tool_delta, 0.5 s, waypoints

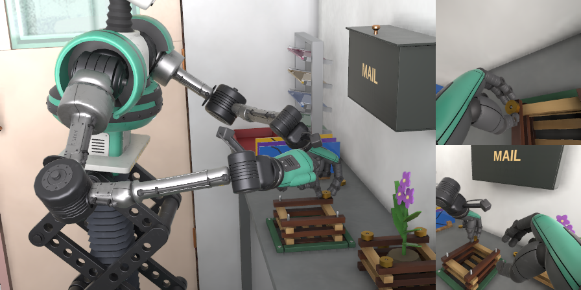R 137 429 1127, 12 71 70, 86 -43 28, 32, tips 15 23 125, 24 71 126, 6 70 125, -10 40 66, -22 39 59. L 248 552 1365, 1 100 0, -91 0 -42, 21, tips 14 -29 125, 24 -64 126, 6 -65 126, -10 -40 66, -21 -39 60. Base. Camera 641, -1 29 96, 100 4 0

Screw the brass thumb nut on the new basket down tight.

R501501501501500500501t500500500i500500500m500500500r500500499l500500500 L499500501499499517483t501490497i499504499m500504498r500500497l500499498 B500500500
